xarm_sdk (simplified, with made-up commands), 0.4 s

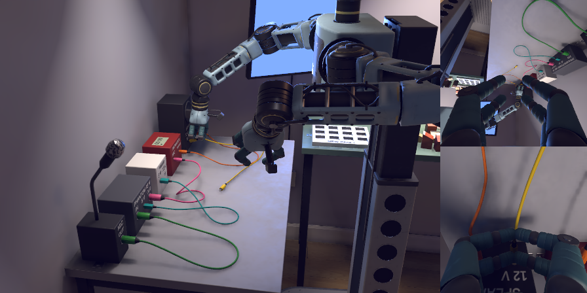R 507 -316 43, 8 0 -100, 6 100 0, 0, tips 19 -4 109, 19 8 109, -19 6 106, -19 -5 105. L 270 314 294, 17 -65 -74, 97 25 0, 25, tips 19 21 131, 19 -20 131, -19 -20 131, -19 21 131. Base. Camera 240 1222 717, 11 -91 -41, -99 -11 -2
right.set_servo_cartesian([507.3, -315.6, 43.3, 179.9, 4.6, 176.5])
right.set_gripper_position(0)
right.move_thumb(18.6, -3.8, 108.6)
right.move_index(18.6, 7.8, 108.6)
right.move_middle(-18.6, 6.1, 105.7)
right.move_ring(-18.6, -5.2, 105.4)
left.set_servo_cartesian([269.6, 314.3, 294.1, 179.7, 42.1, 104.5])
left.set_gripper_position(191)
left.move_thumb(18.8, 20.9, 131.0)
left.move_index(18.6, -20.4, 131.2)
left.move_middle(-18.6, -20.4, 130.7)
left.move_ring(-18.6, 20.8, 131.0)
base.move(0.0, 0.0, 0.0)

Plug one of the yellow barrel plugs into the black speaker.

right.set_servo_cartesian([500.9, -315.6, 42.5, 179.9, 4.5, 176.5])
right.set_gripper_position(3)
right.move_thumb(18.5, 2.4, 103.7)
right.move_index(18.6, -3.1, 100.7)
right.move_middle(-18.6, 0.7, 101.6)
right.move_ring(-18.6, -0.3, 102.2)
left.set_servo_cartesian([270.8, 314.1, 293.9, 179.7, 42.1, 104.6])
left.set_gripper_position(196)
left.move_index(18.6, -20.4, 131.1)
left.move_ring(-18.6, 21.7, 130.9)
base.move(0.1, -0.1, 0.0)
